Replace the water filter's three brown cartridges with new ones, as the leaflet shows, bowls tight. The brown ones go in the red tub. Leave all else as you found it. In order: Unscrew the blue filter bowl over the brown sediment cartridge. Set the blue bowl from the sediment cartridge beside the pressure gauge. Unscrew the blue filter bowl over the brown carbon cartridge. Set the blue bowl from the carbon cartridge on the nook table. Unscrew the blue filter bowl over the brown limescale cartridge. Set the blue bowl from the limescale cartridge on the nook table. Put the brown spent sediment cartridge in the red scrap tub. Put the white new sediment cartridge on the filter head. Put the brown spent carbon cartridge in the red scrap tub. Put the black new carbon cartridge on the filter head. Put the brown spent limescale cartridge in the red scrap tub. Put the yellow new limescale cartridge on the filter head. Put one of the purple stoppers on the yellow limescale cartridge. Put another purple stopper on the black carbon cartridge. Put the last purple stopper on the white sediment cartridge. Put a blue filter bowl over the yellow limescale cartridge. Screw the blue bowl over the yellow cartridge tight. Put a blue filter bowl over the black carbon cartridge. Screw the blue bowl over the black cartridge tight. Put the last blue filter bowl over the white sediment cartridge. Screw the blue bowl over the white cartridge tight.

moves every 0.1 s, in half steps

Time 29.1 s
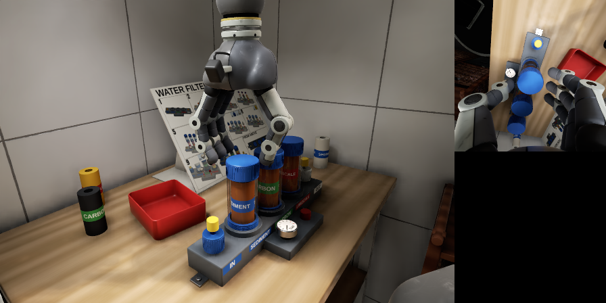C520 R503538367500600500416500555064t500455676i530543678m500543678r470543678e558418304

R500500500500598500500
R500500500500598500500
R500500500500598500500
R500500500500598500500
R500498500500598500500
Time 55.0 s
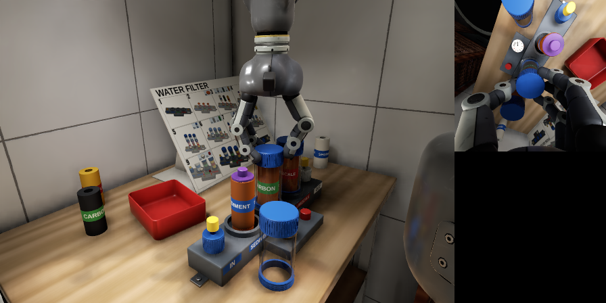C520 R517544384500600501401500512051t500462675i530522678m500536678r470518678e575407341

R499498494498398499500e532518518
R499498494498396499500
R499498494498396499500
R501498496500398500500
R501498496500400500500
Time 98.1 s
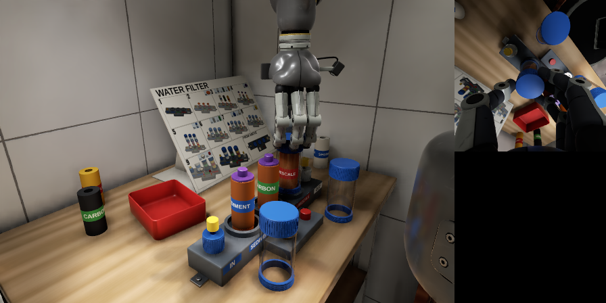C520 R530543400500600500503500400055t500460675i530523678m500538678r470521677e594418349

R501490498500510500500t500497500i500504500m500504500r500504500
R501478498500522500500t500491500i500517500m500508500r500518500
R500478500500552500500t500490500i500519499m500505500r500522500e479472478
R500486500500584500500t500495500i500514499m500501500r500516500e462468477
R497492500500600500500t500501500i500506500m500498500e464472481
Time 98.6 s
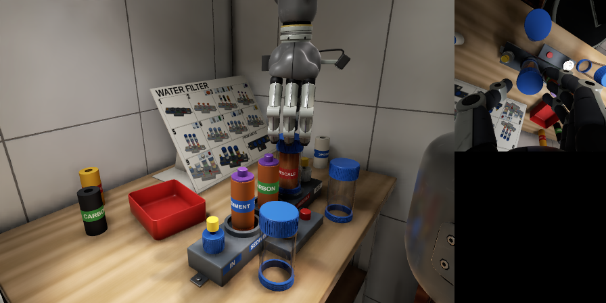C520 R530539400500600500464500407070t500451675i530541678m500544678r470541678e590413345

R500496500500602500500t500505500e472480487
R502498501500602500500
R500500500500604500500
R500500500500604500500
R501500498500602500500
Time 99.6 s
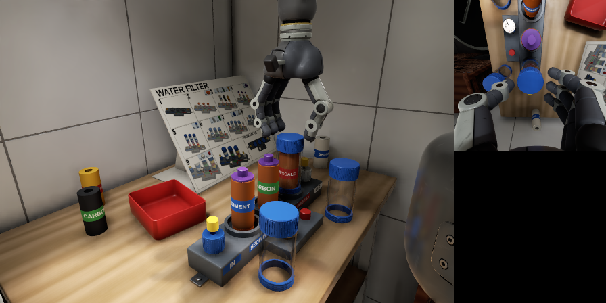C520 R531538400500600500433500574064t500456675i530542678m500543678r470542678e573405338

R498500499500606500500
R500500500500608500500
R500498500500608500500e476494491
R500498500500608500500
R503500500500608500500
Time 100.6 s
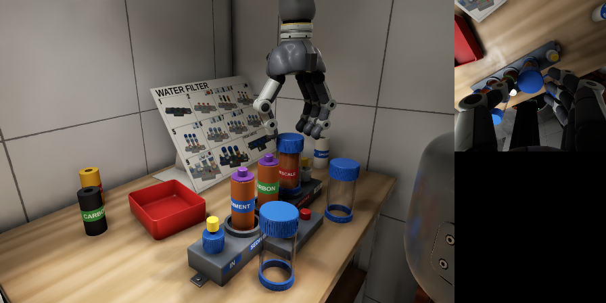C520 R530538400500600500598500522064t500456675i530542678m500543678r470542678e556402332

R500504500500608500500
R500510500500594500500
R500516500500570500500
R500520500500544500500t500505500i500495500m500495500r500495500
R500514500500522500500
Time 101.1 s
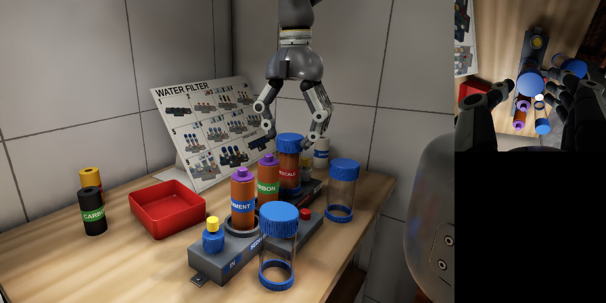C520 R530542400500600500585500447062t500456675i530541678m500542678r470542678e551403333

R500508500i500495500m500495500
Rt500504500i500495500m500495500r500496500
R500500500500500500500t500505500i500495500m500499500r500496500
Rt500499500i500495500r500496500
Ri500495500r500496500
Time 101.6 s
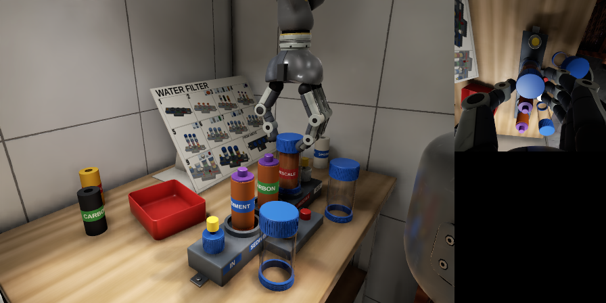C520 R530543400500600500583500444055t500460676i530534678m500538678r470535678e550404333

Ri500495500r500496500
Ri500495500r500496500
Ri500495500r500496500
Ri500495500r500496500
Ri500495500r500496500
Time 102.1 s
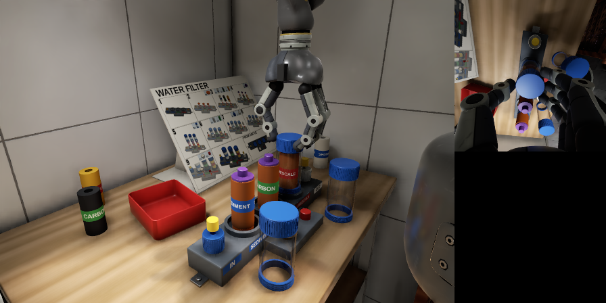C520 R530543400500600500583500444056t500459676i530526678m500538678r470529678e550404333

Ri500495500r500496500
R500500500500488500500i500495500r500496500
R500500500500462500500i500499500r500496501
R500498500500434500500r500496500
R500498500500408500500r500496500
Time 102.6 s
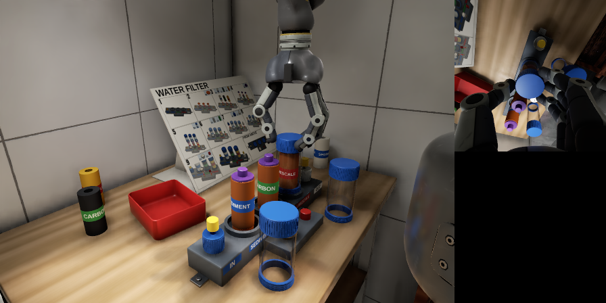C520 R530543400500600500595500470056t500459676i530524679m500538678r470523678e552404334

R500498500500396500500r500495500
R500500500500392500500i500498499r500501500e537500512
R500500500500390500500t500511498i500492498m500494499r500496499
R499500502499392502500t500524494i500486495m500487497r500490496
R497500500499392502500t500533489i500481493m500482496r500484494
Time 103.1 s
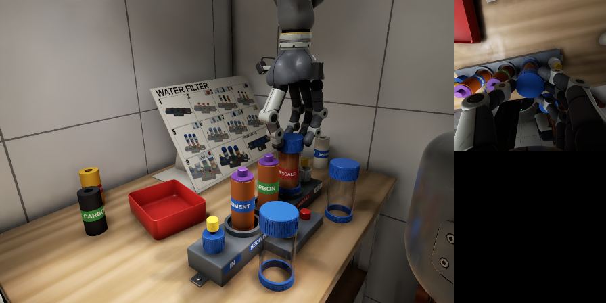C520 R531542400500600500575500567053t500461675i530523678m500537678r470520678e561404337

R498498499500390500500t500531490m500482496
R500498500502392501500t500531489i500481493m500480495r500484494
R497498500499392502500
R497498500499392502500i500481494e538510513
R498498499500392500500
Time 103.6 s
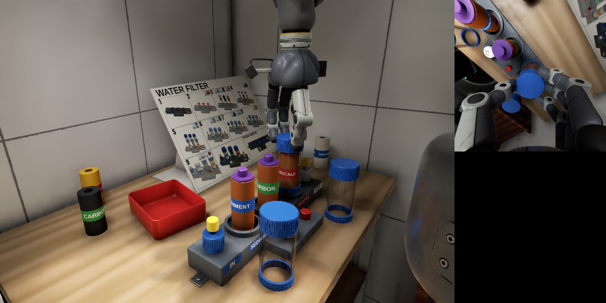C520 R531542400500600500479500598051t500463675i530522678m500537678r470519677e569406339

R498498499500390500500
R498498499498392499500
R498498499498392499500
R497498497500394500500e535514514
R497498497500398500500
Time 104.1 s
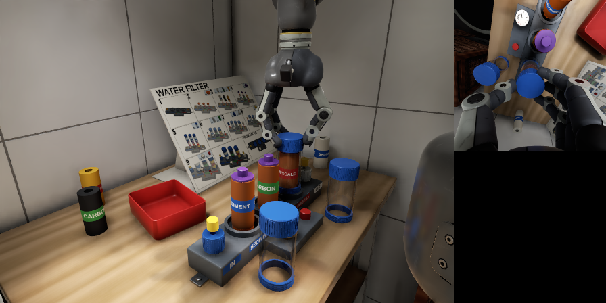C520 R531542401500600501405500531051t500462675i530521678m500537678r470519677e578409342

R498498496498398499500
R500498497498396499500
R500498497500396500500
R500498497500396500500
R500498497498398499500
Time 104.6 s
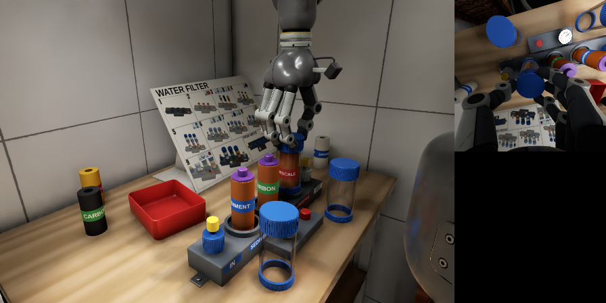C520 R530542401499600500423500436051t500462675i530521678m500537678r470518677e586413345

R500498497500398500500e528518510
R500498497500402500500
R501496498501414498500
R500496500500442500500
R501496498500470500500
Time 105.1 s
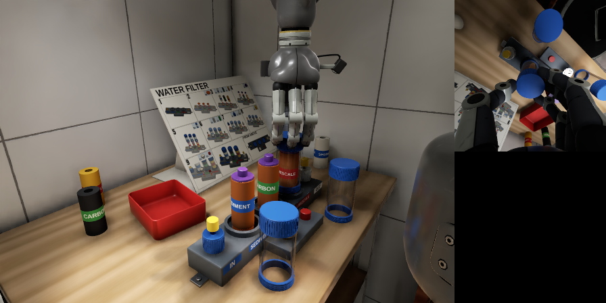C520 R530541400500600500495500400051t500462675i530522678m500537678r470518677e592416347

R502498501500488500500
R500500500500496500500
hold
hold
R500466500
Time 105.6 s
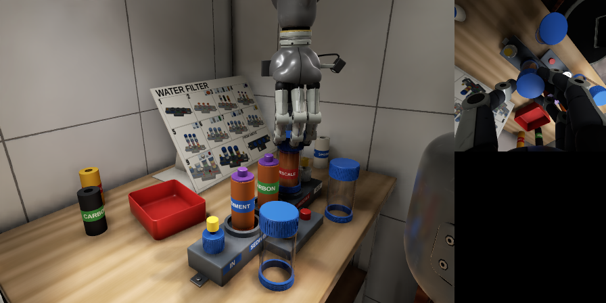C520 R530541400500600500501500400051t500462675i530522678m500537678r470518677e592416347

R500432500e507472470
R500412497e506466461
R500406500e502464457
R499404502500504500500e497464456
R497404503500510500500
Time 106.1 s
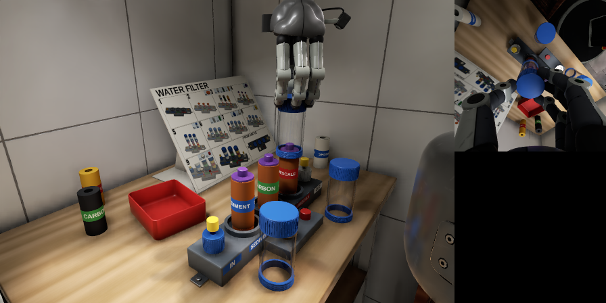C520 R530518400500600501499501400051t500462675i530522678m500537678r470518677e593407336

R487416510497528500500
R471436525497550500500
R450466547497574500500
R437492560499590502500i500481493r500486495
R438524556499592502500
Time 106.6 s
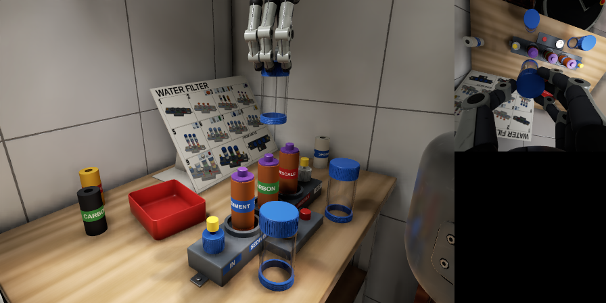C520 R520504410499600499447499415051t500462675i530522678m500537678r470519677e583406339

R450548544500590500500e458538551
R461570535502590501500e454530537
R471592525503590503500e435514519
R480608517503588503500e430512512
R488618511503580503500e447524521
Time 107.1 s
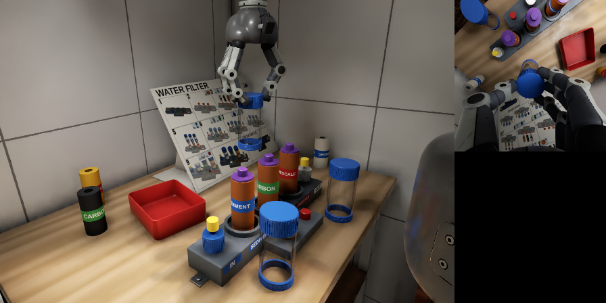C520 R510525419498600500401498487051t500462675i530522678m500537678r470519677e566414348

R496618507503568503500
R502602501503550503500
R501580498502530501500
R501554498502514501500
R501538498
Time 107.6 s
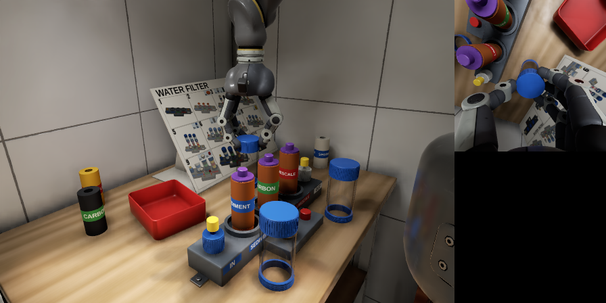C520 R509550420497600502404497528051t500462675i530522678m500537678r470519677e560422355

R503528500
R501522498
hold
R501504498
hold
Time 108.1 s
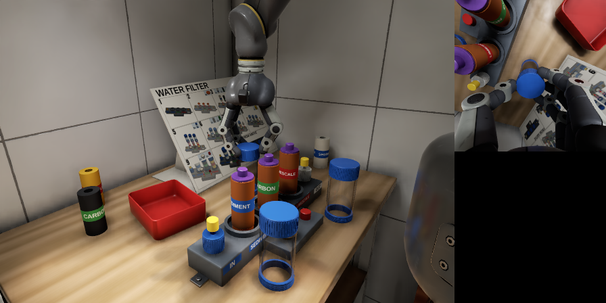C520 R509554420497600503404496528051t500463675i530522678m500537678r470519677e559424357

hold
R500500500
hold
hold
hold
R500500500
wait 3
R501502498500502500500t500527492i500483494m500483496r500488496
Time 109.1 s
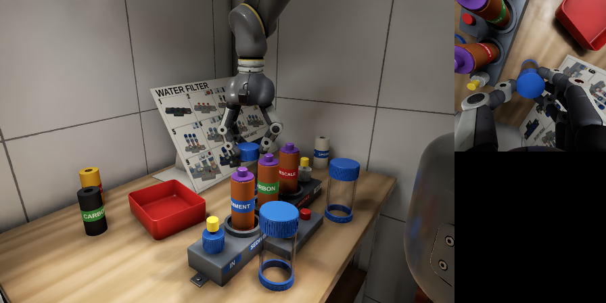C520 R509554420497600503404496528051t500463675i530522678m500537678r470519677e559424357

R501504496500504500500t500511498i500493498m500493499r500495499
R500506497500504500500t500499500i500501500m500501500r500501500
R501506498t500498500i500502500m500502500r500502500
Rt500497500i500503500m500503500r500503500
Rt500497500i500504500m500503500r500504500
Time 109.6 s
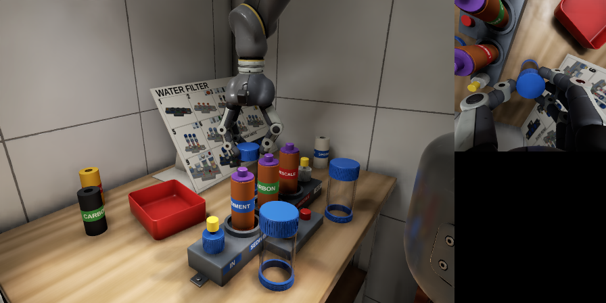C520 R509554420497600503405496530056t500460675i530524678m500540678r470521677e559424357

Rt500489500i500517500m500510500r500518500
Ri500522499m500510500r500527500
Rt500494501i500521499m500507500r500526500
R500498500t500500501i500509499m500501500r500511500
R500482500i500501500m500497500r500501500
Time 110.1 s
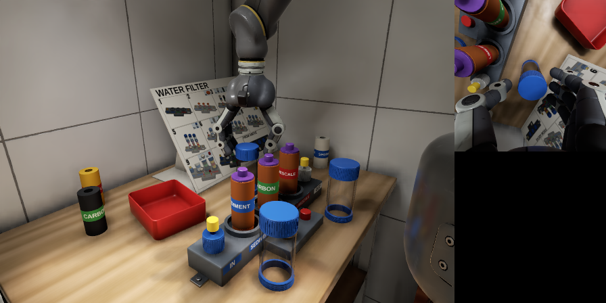C520 R509555420497600503405496530074t500451676i530547678m500549678r470548678e559424357

R500458500t500502500m500495500r500496500
R500444500m500496500
R500440500
R500450500i500499500
R500464500
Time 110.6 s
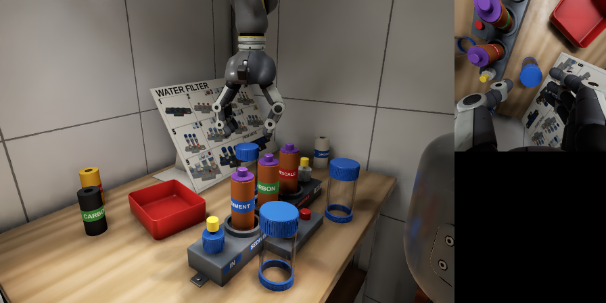C520 R509541420497600503405496530068t500453676i530545678m500545678r470545678e561418352

R500480500
hold
hold
hold
Rt500496501i500507501m500504501r500507502
Rt500483504i500529502m500516503r500530502
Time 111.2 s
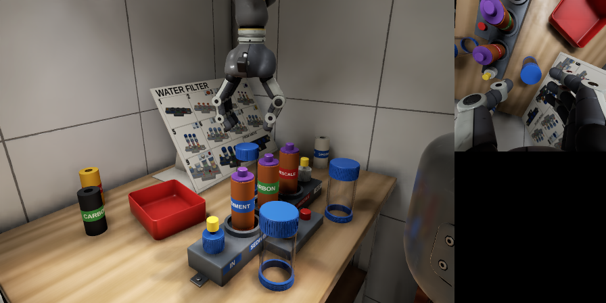C520 R509539420497600503405496530069t500453676i530546678m500545678r470546678e561417351

Rt500471504i500554495m500532503r500558493
Rt500461500i500562484m500534500r500562484
Rt500472498i500548480m500530497
Rr500522487
Rt500490497i500514489r500514489
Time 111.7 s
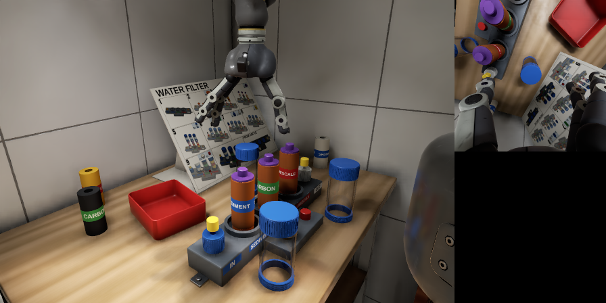C520 R509539420497600503405496530151t500414678i530618663m500588679r470615665e561417351

Ri500507494
Rt500497498m500499499
R497488485t500509499m500490499
R497470463t500511500m500489500
R494460435498500499500t500510499m500489499
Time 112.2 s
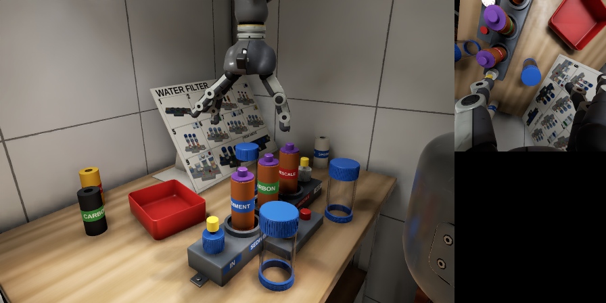C520 R509536416497600503405496530142t500416677i530624657m500581678r470624657e561413348

R490460411t500509499m500489500
R487472396497500497500t500508500m500489500
R487484388t500507500m500488500
R487500388497498497500t500506500m500488500
R490512390t500507500m500488500
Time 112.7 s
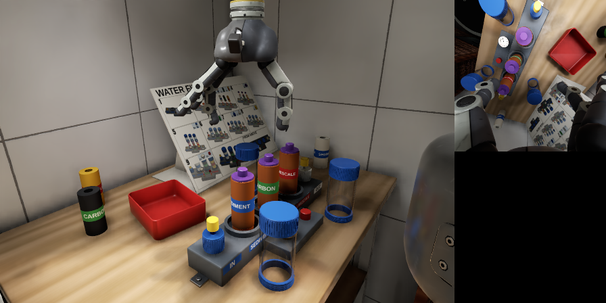C520 R505530388499600502405498530114t500427676i530624657m500564678r470624657e560400330

R489524403497500497500t500507499m500488500
R491532420t500508499m500488500
R495532444t500509500m500488500
R497524463t500509500m500488500
R497514482t500510500m500488500
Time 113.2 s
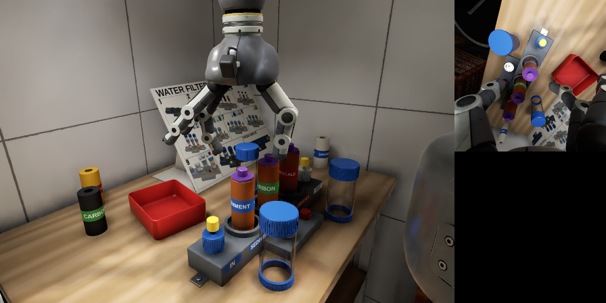C520 R503537368500600501405499530085t500438676i530624657m500546678r470624657e557397324

R498506493t500510500m500495500
Rt500510500m500495500
Rt500509500
Rt500511500
Rt500503500m500498500
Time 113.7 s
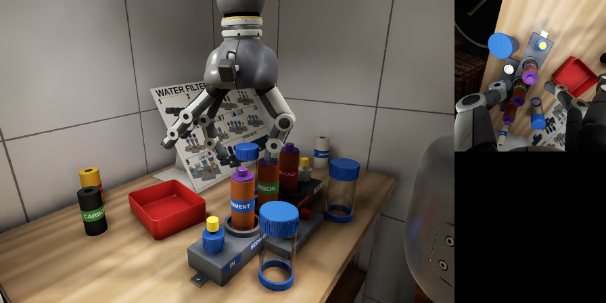C520 R503538367500600500405500530064t500451676i530624657m500538678r470624657e557398325

Rt500509499i500497503m500485497r500497503
Rt500504500i500501500m500500499r500501500
Rt500505500m500503500
R502516501t500503500i500501499r500501499
R502538501498500499500
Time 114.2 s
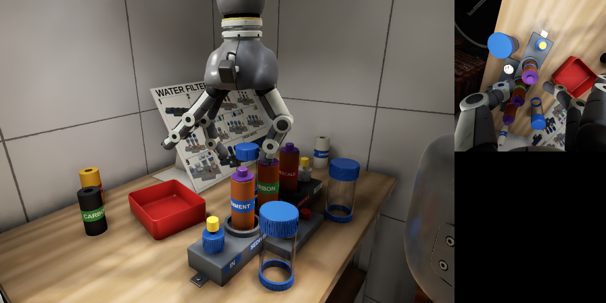C520 R503539367500600500405500530055t500458676i530624658m500537678r470624658e557398326

R499552502i500502498
R499554502r500502498
R501540498
R501524498
R500512500
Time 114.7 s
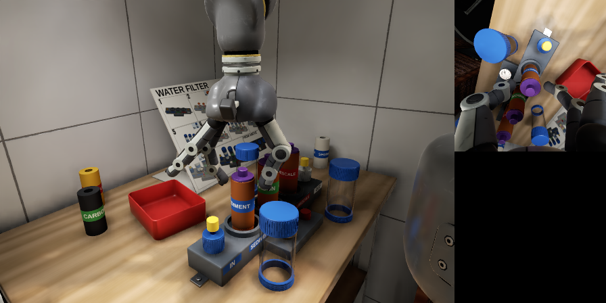C520 R503551367500600499405500530055t500459676i530623659m500538678r470623659e552404333

hold
R500500500
Rt500505500i500502498m500496500r500502498
hold
Rt500505500m500496500
Rt500505500m500496500
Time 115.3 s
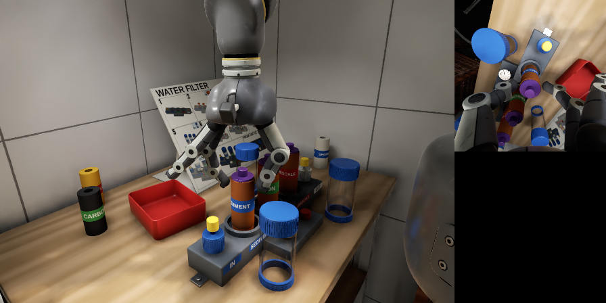C520 R503552367500600500405500530048t500463676i530622660m500534678r470622659e552404334

Rt500505500m500496500
Rt500505500m500496500
Rt500505500m500496500
Rt500505500m500496500
Rt500500501m500500501
Rt500504498i500502498m500493498r500501498
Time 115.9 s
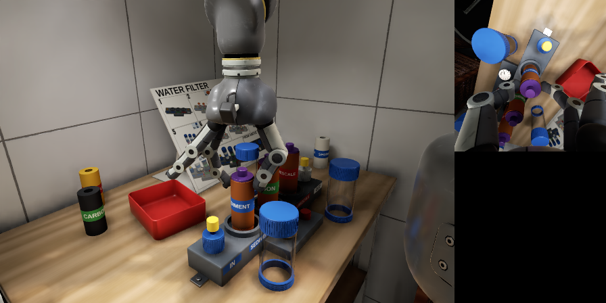C520 R503552367500600500405500530037t500469676i530622660m500530678r470622659e552404334

Rt500511496i500498501m500483494r500498502
Rt500517494i500495504m500474490r500495504
Ri500493506m500475491r500493505
Rt500517495i500494504r500492506
Ri500496503r500492506
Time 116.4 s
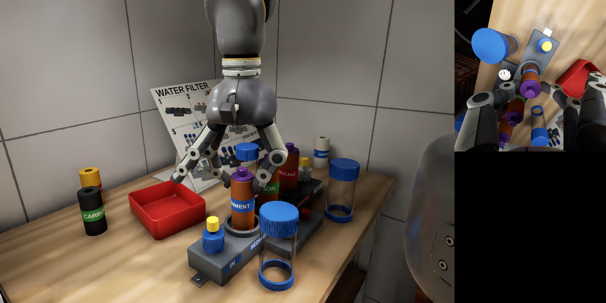C520 R503552367500600500405500530034t500471675i530612667m500528677r470614666e552404334

Ri500496503r500492505
Ri500494504m500475491r500494504
R500492500i500497502
R500468500r500495503e518486484
R497446503i500499500r500497502e524478474
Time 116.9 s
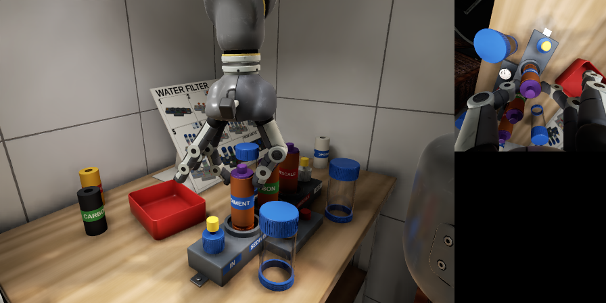C520 R503549367500600500405500530033t500471675i530607671m500528677r470605672e554403332

R488438511e517480473
R468444526e505492488
R439458551i500496502
R419476570i500494503r500500499
R407494578500502500500
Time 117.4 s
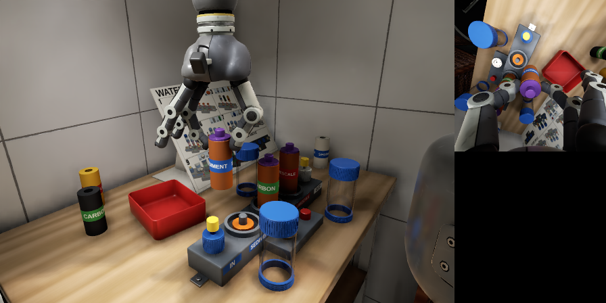C520 R491536378500600499405500530033t500471675i530602673m500528677r470603673e552404333

R402508580i500495502r500499500
R405520580i500496502r500495502
R412532575502502501500i500496502r500494503
R424544564
R439546551i500497501r500495502
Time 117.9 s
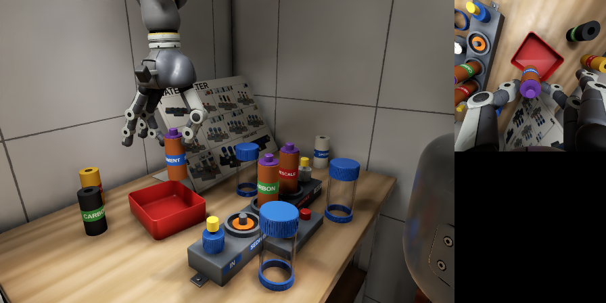C520 R466542399501600499405501532033t500471675i530596676m500528677r470598675e535424349

R461538535502500501500
R479526519
R491514508
R497504503
hold
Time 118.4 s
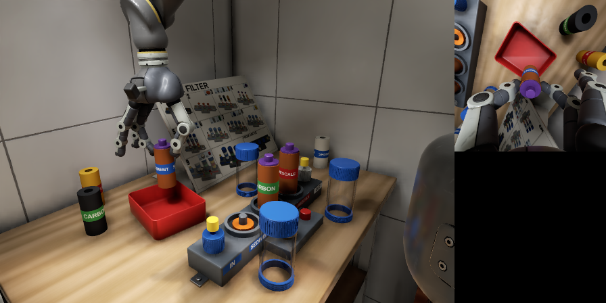C520 R460549404501600499405501532033t500471675i530594677m500528677r470594676e529433353

R500498500502500501500
hold
hold
R500504503
R499510502
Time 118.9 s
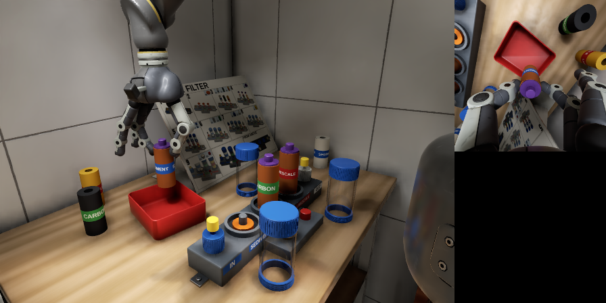C520 R460549405500600500405500532033t500471675i530594677m500528677r470594676e529433353

R499522502
R499530502
R500534500
R500536500
R500536500
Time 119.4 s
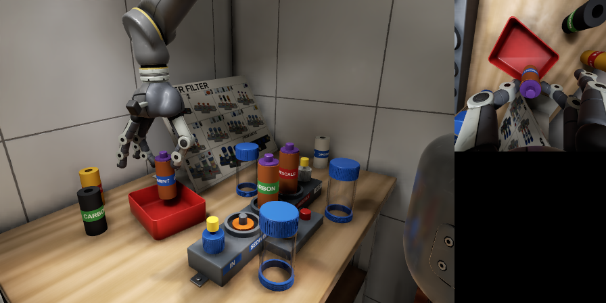C520 R459558405500600499405500532033t500471675i530594677m500528677r470594676e528437355

R500534500
R501524498
R501510498
R500504500
R500502500
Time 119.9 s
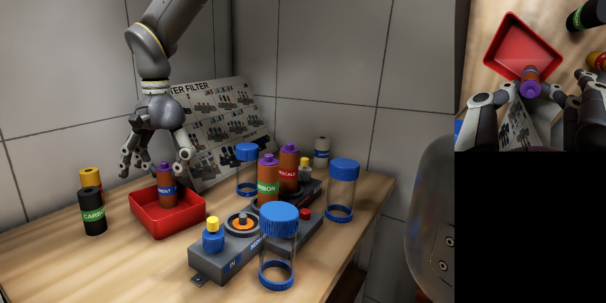C520 R460563405500600500405500532033t500471675i530594677m500528677r470594676e527440356

hold
hold
R500502500500502500500t500512496m500481494
R500502500500504500500t500504499m500493499
R500502500500504500500t500499500m500501500
Rt500498500m500502500
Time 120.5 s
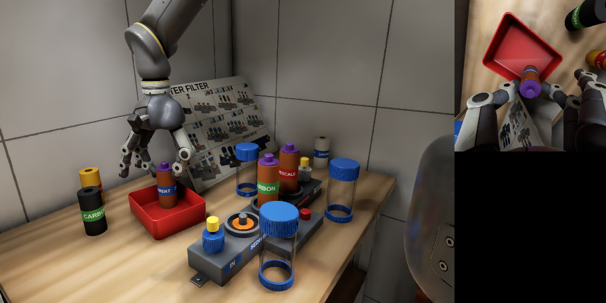C520 R459563405500600500406500534036t500470675i530594677m500529677r470594676e526440356

Rt500497500m500503500
Rt500496500m500504500
Rt500491500i500515492m500508500r500514493
Rt500493500i500520489m500506500r500517491
Ri500522487r500517490
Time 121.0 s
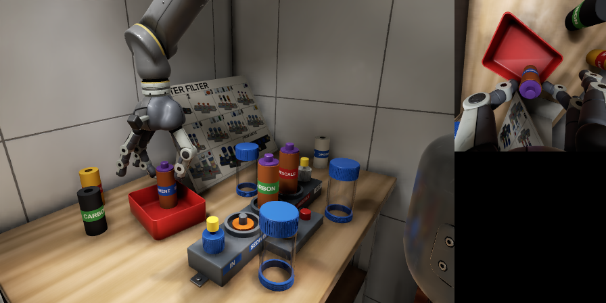C520 R459563405500600500406500534051t500462676i530605671m500536678r470605671e526440356

Ri500517488r500516489
R500494500i500511491r500513490
R500472500t500499500i500507494r500511492
R501448498
R501428498e516466490
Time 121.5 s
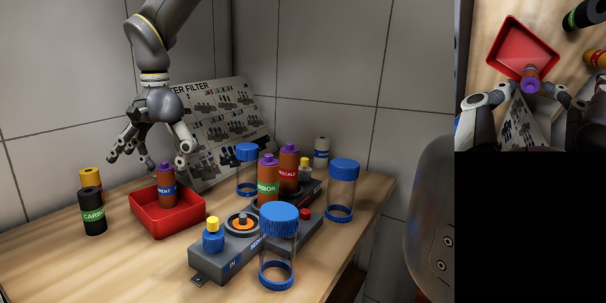C520 R459557405500600500406500534054t500460675i530624658m500537678r470624658e528437355

R502416501r500501499
R512400507501500498500
R522386511504500498500
R540384520504500498500
R558396530503500497500
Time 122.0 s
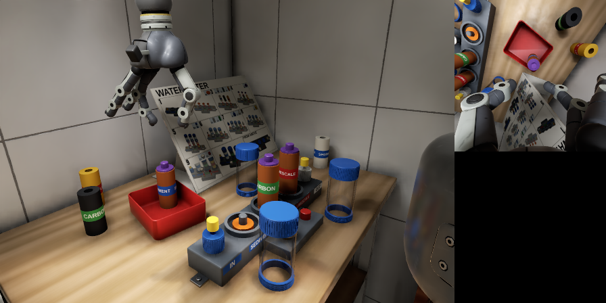C520 R465529407500600503406499533054t500460675i530624657m500537678r470625657e535422348

R578414541503500497500
R593434548505500497500
R603452554505500497500
R608470558505500497500
R611484561505502497500
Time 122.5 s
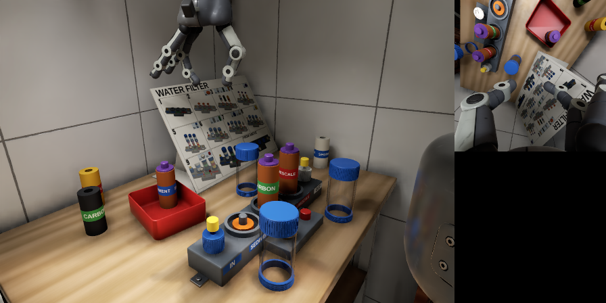C520 R490512421502600508406500533054t500460675i530624657m500537678r470625657e549412343

R613496557508502496500
R612506556508500496500e549494507
R611514558505500497500
R609524559507500498500
R609532556508500496500
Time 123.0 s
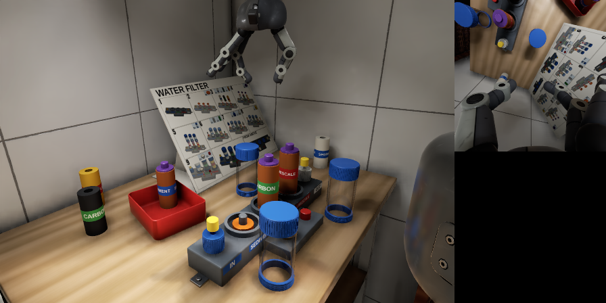C520 R522514437505599514406500534054t500460675i530624657m500537678r470625657e562411345

R604540553508500496500
R602550553507500498500
R600562552507500498500
R594570549507500498500
R585580544507500498500
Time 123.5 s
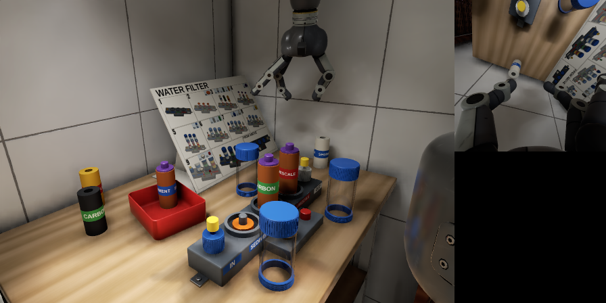C520 R550530451507598520406500534054t500460675i530624657m500537678r470625657e572419353

R576586540507500498500
R564586532507500498500
R551578526
R533558520
R521538512e514526514
